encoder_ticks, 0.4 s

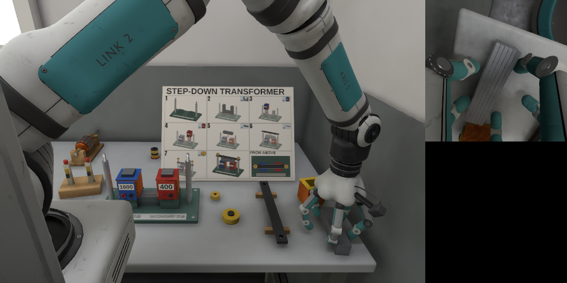R joints 63 45 93 0 43 -117, 322 -516 30, 0 0 -100, 59 81 0, 79, tips 0 -48 146, 46 -14 147, 28 38 146, -28 38 147, -46 -14 147. Torso joints 665. Base. Camera -178 -231 486, 90 -1 -43, 0 -100 1
2766,2559,3103,2047,2533,716,79,0,-48,146,46,-14,147,28,38,146,-28,38,147,-46,-14,147,665,0,0,2048

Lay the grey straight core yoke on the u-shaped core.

2766,2567,3102,2047,2524,716,76,0,-45,146,42,-14,147,26,36,146,-26,36,147,-42,-14,147,665,0,0,2048
